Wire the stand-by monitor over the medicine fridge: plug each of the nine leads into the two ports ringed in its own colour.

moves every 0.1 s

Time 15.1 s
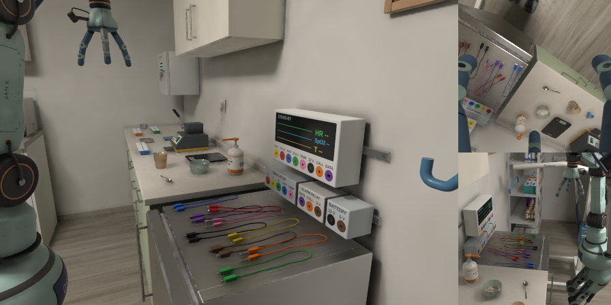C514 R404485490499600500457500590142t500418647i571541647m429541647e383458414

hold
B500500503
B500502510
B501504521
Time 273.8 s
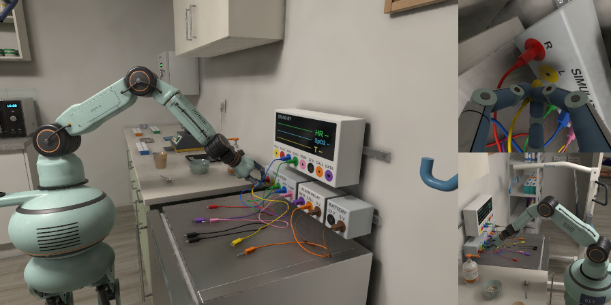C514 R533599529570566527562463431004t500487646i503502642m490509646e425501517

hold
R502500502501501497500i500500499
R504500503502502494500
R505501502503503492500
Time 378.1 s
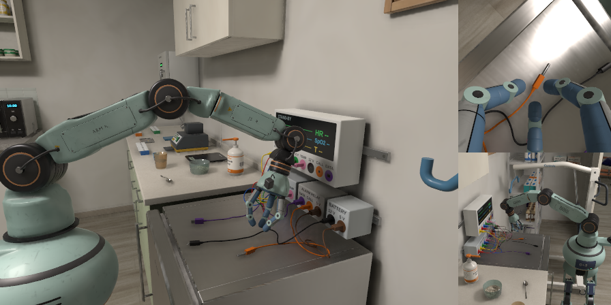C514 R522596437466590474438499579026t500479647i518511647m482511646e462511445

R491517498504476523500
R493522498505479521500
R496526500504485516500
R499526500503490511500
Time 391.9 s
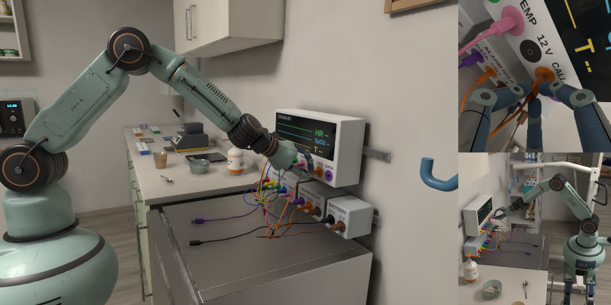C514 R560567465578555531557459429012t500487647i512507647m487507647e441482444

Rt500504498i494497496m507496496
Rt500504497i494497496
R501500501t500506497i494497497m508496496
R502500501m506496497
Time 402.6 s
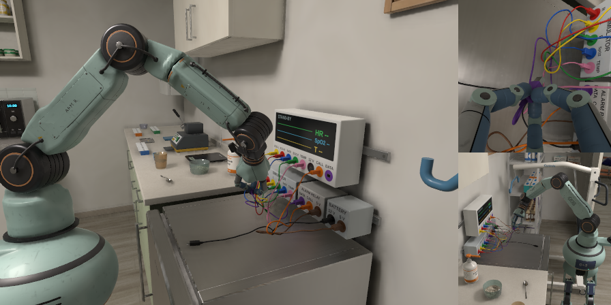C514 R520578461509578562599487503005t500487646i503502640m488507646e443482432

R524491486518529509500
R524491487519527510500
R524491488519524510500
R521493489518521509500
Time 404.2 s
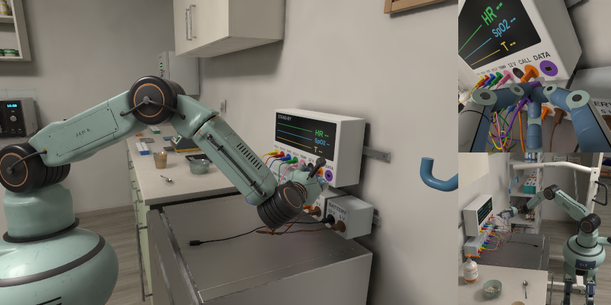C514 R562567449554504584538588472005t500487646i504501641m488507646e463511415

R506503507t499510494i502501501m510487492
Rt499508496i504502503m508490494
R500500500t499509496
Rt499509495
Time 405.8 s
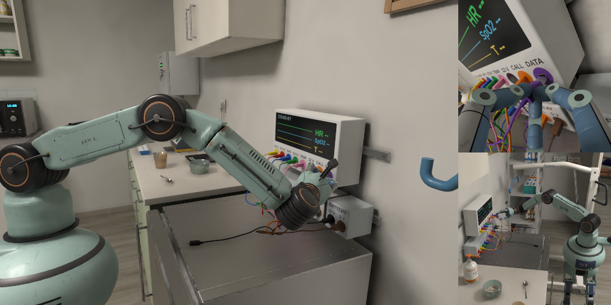C514 R568569453549504587539588474007t500487645i505503642m488508646e466519415

R502501502
hold
R502500500500501500500
R501499500500505500500
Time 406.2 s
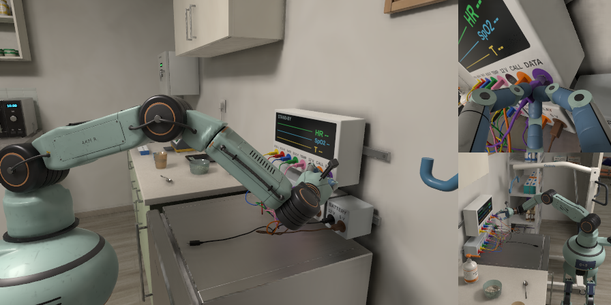C514 R568569453549504587539588474006t500487645i505503642m488508646e467520416

R500499500500508500500
R500500501499506500500t500508496i499499500m508490495
hold
R501500500500501500500
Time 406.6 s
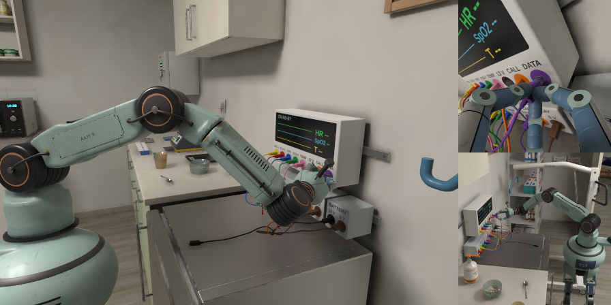C514 R568569453556504583537588470006t500487645i505503642m488508646e465515418

Rt500509496i498499499m509489494
Rt499510495i496498498m511488492
Rt499511494i495497497m512487491
Rt499514492i493496495m515484488
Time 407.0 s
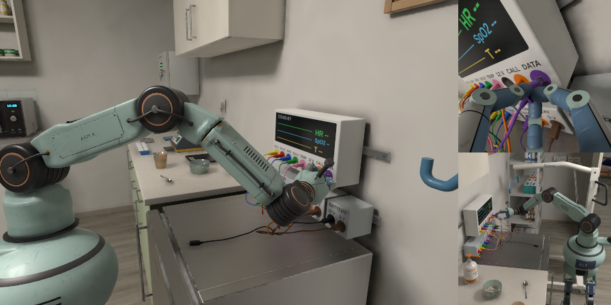C514 R568569453557504582537588470005t500487645i504502641m488508646e465515418

Rt499518490i488493491m520482484
R500500499t499517490i489494492m519482485
Rt499513493i495497496m514485489
Rt499513493i495498497
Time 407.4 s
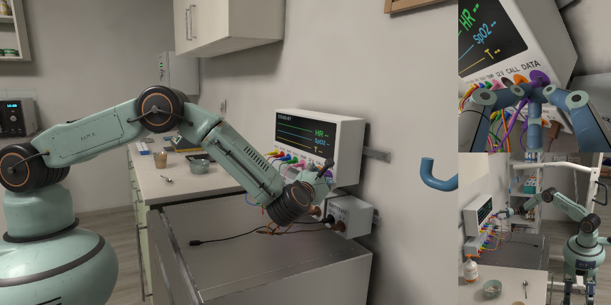C514 R568569453557504582537588470004t500487645i502501640m488507646e465515417

R502500502t499514493i496498498
R504500503t499514493
R505500503t499515492i495497497m515485488
R505500504t499517490i493496495m518484486
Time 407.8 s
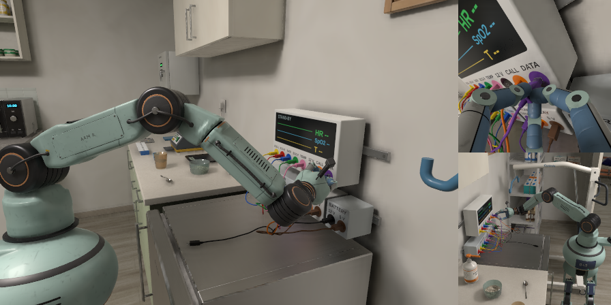C514 R569569453557504582537588471004t500487646i502501640m488507646e465516418

R506500505t499519489i491495494m520482484
R506500505t499520488i490494493m521482483
R505500505t499520488
Rt499520488
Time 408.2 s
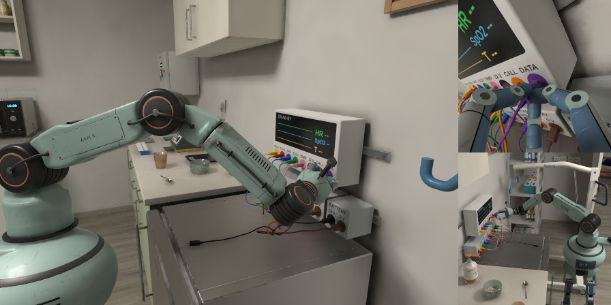C514 R570569453557504582537588470003t500487645i502501639m488506645e466517418

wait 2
R502500502t499517491i494497497m518484487
R500500500t499512494i497498498m513489491
Rt500504498i499499499m504496497
Rt500499500i501500500m499500500
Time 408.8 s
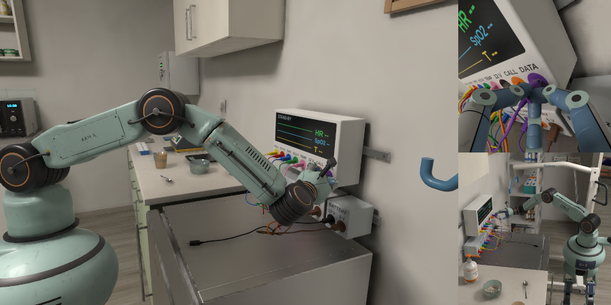C514 R570569453557504582537588470004t500487646i502501640m488507646e466516418

Rt500497500i502501500m497501500
Ri503502500
hold
R500500500
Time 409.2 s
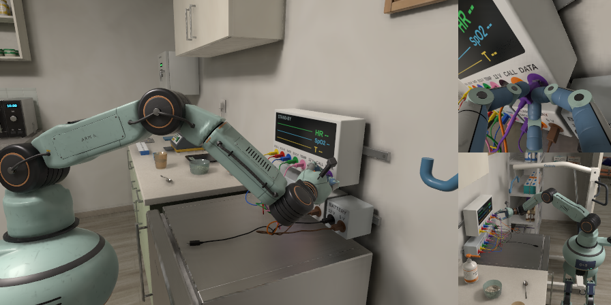C514 R570569453557504582537588470010t500484646i505503640m485508646e466516418

hold
R498500500
R492501499501501498500
R487502499502502496500
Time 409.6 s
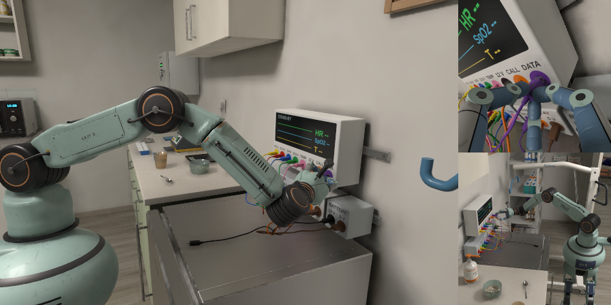C514 R569569453557503582537588471010t500484646i505503640m485508646e465515418

R490502499
R497501500500500499500t500499500i504502502
Ri505503503
Rt500503501i506504507m503499501
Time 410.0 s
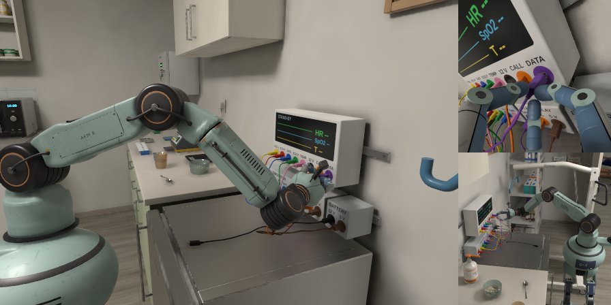C514 R566569453558501581539587471013t500483646i509505642m485508646e465514418

Rt500503501i505503506
Rt500503501i502501504
Rt500505500i497498501m504498500
Rt500501499i498499499m502499499
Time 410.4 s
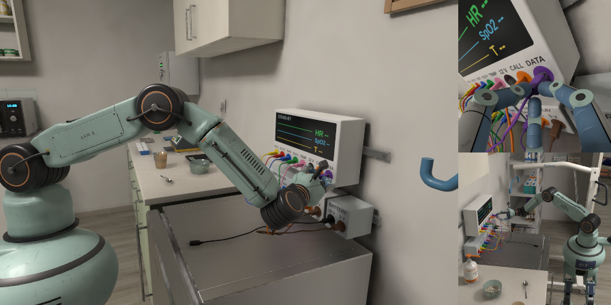C514 R566569453558501581539587471011t500487647i512507647m488507647e465514418

Rt500505498i493496497m507496497
Rt500505497i493496496m507496496
Rt500506498m507496497
Rt500504499i496498498m505497498
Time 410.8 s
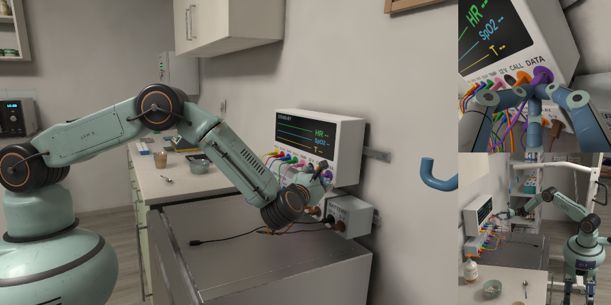C514 R566569453558501581539587471002t500491645i507504645m492505645e465514418

R501499501t500503499
R503498502
Rm505497497
hold
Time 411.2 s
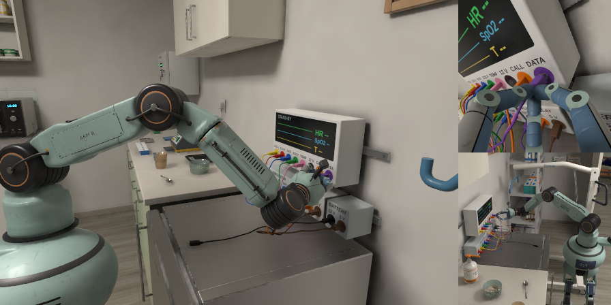C514 R566569453558501581539587471002t500490646i506504644m491505645e465514418

hold
hold
R501501499
R501501497
hold
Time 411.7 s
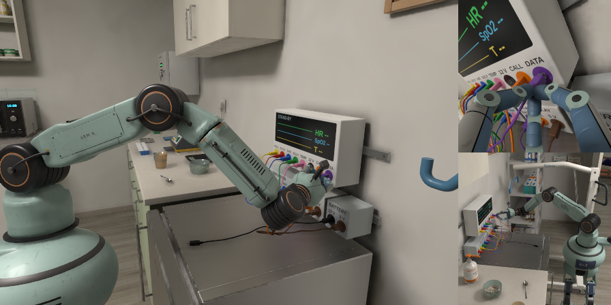C514 R566569452558501581539587471002t500490646i506504644m491505645e465514418

R500500499
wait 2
R501500500m504498498
R501500501
R503500502
R505500504
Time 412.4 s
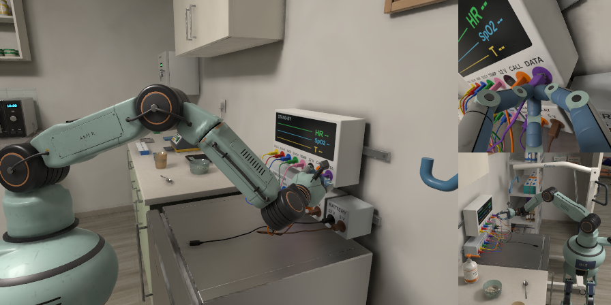C514 R567569452558501581539587471001t500491645i506504644m491504645e465515417

R506500505
R507500506
R509501506
R510501506
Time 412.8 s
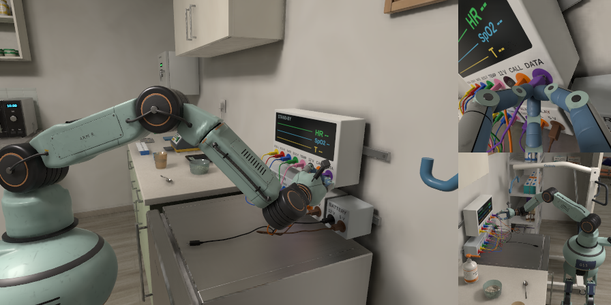C514 R567569453558501582540587471002t500490645i505503644m490505645e465516418

hold
R509502506
hold
hold
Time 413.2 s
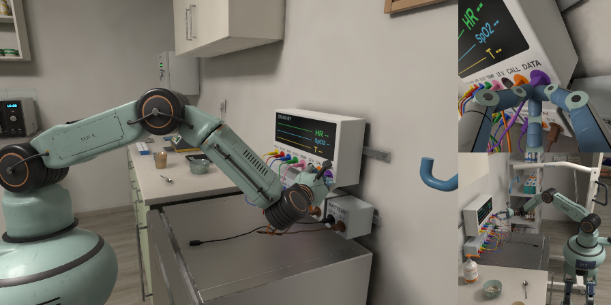C514 R568569453558500582540587471002t500490645i505503644m491506646e466516418

R503501502
R500501500500500500500
R500500500t500499500i502501500m502498498
R500500500t500493501i508504502m495502500
